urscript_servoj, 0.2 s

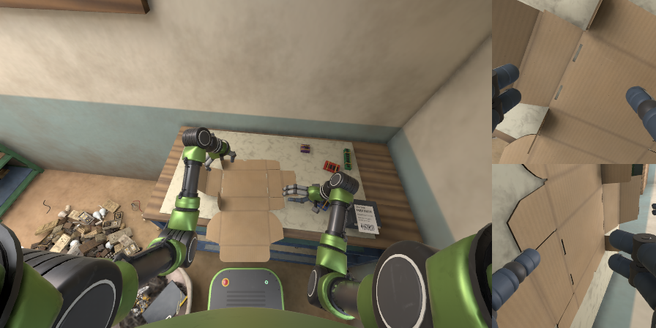R joints 21 -2 101 23 -103 -97, 455 -190 943, 15 88 -45, 7 44 89, 59, tips 0 -39 146, 12 38 146, -12 38 146. L joints -7 15 102 31 -91 122, 582 114 1011, 11 7 -99, 34 -94 -3, 92, tips 0 55 146, 12 -54 146, -12 -54 146. Torso joints 725. Base. Head 0 56. Camera 105 -1 1718, 56 0 -83, 0 -100 0
servoj([0.3697, -0.0332, 1.7621, 0.4083, -1.7903, -1.6942]) # right
rq_move(135) # right
set_thumb([0.000, -0.039, 0.146]) # right
set_index([0.012, 0.038, 0.146]) # right
set_middle([-0.012, 0.038, 0.146]) # right
servoj([-0.1230, 0.2541, 1.7888, 0.5327, -1.5894, 2.1323]) # left
rq_move(69) # left
set_thumb([0.000, 0.055, 0.146]) # left
set_index([0.012, -0.054, 0.146]) # left
set_middle([-0.012, -0.054, 0.146]) # left
set_torso([0.725])
set_base([0.000, 0.000, 0.0000])
set_head([-0.0004, 0.9787])

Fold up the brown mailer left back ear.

servoj([0.3787, -0.0382, 1.7367, 0.4197, -1.7680, -1.7009]) # right
rq_move(136) # right
set_thumb([0.000, -0.038, 0.146]) # right
set_index([0.012, 0.037, 0.147]) # right
set_middle([-0.012, 0.038, 0.147]) # right
servoj([-0.2273, 0.2513, 1.6655, 0.5148, -1.4321, 2.3346]) # left
rq_move(68) # left
set_base([0.000, 0.000, -0.0003])
set_head([0.0021, 0.9782])
